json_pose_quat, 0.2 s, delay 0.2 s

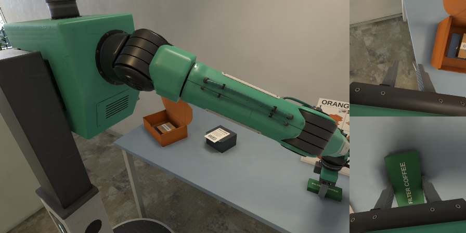R 506 -686 13, 1 0 -100, -100 -4 -1, 53. L 557 368 178, 23 -10 -97, -41 -91 -1, 37. Base. Camera -272 -607 712, 68 55 -49, 59 -80 -8
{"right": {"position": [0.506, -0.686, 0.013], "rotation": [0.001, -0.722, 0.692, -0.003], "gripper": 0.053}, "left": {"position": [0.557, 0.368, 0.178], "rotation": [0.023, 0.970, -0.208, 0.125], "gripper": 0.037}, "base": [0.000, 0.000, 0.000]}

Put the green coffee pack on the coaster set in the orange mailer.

{"right": {"position": [0.494, -0.635, 0.072], "rotation": [0.000, -0.745, 0.667, -0.005], "gripper": 0.046}, "left": {"position": [0.557, 0.368, 0.179]}}
